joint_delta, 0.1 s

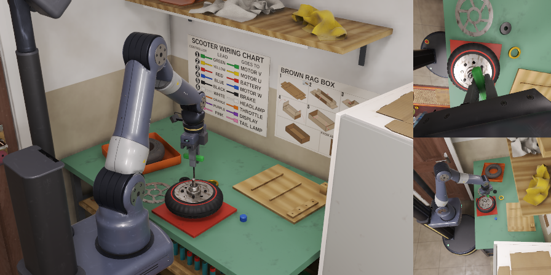R joints -18 31 97 0 51 -95, 448 128 182, 1 1 -100, 92 39 1, 15. Torso joints 552. Base. Camera -595 -1011 1060, 62 64 -45, 72 -70 -1

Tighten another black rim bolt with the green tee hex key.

R498500501497502792485 B500500500
